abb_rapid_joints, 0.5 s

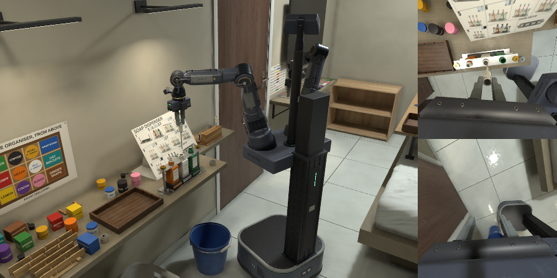R joints 34 15 8 95 -22 63 70, 401 -439 197, 0 0 -100, -100 -4 0, 55. L joints -30 -16 -82 75 -27 90 -49, 145 621 334, 0 0 -100, 15 -99 0, 19. Torso joints 580. Base. Camera -1305 1409 982, 76 -50 -41, -56 -83 -2
T_ROB_R: MoveAbsJ [33.8,15.2,8.2,94.5,-22.3,63.1,70.4], vmax, fine, tool0;
T_ROB_R: g_MoveTo 55.1;
T_ROB_L: MoveAbsJ [-30.1,-16.0,-82.3,75.2,-27.3,89.6,-49.5], vmax, fine, tool0;
T_ROB_L: g_MoveTo 19.1;
Set_torso [580.1];
Set_base [0.0,0.0,0.0];

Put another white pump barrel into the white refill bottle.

T_ROB_L: MoveAbsJ [-38.8,-21.6,-93.2,86.6,-33.0,75.4,-44.1], vmax, fine, tool0;
T_ROB_L: g_MoveTo 0.0;
Set_base [0.1,0.0,0.0];
